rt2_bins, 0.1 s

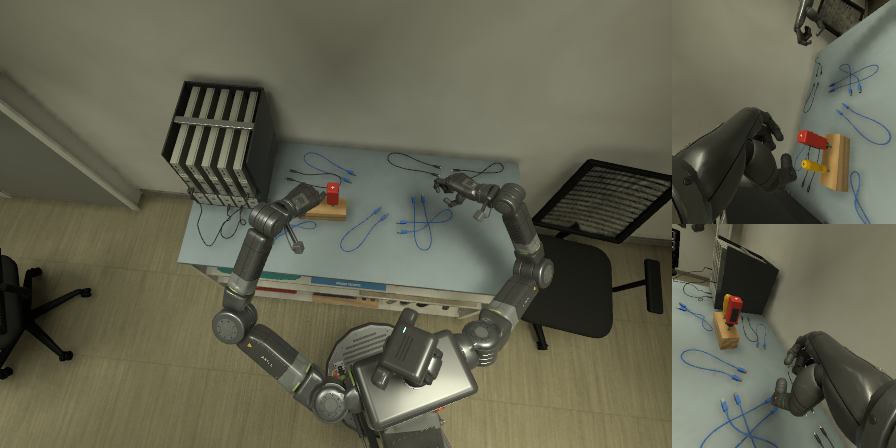R 510 -311 283, 18 31 -93, 89 36 29, 12, tips 17 28 106, 18 66 108, 6 43 75, -10 40 66, -22 39 59. L 580 109 362, 34 -11 -93, -27 94 -20, 12, tips 17 -28 106, 17 -66 108, 6 -44 74, -10 -40 66, -21 -39 60. Base. Camera 140 181 1354, 34 -12 -93, -32 -95 1

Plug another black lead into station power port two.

0 128 128 128 128 128 128 223 128 128 128 128 128 128 128 128 128 128 128 128 128 128 128 128 128 128 128 128 128 224 128 128 128 128 128 128 128 128 128 128 128 128 128 128 128 124 114 129
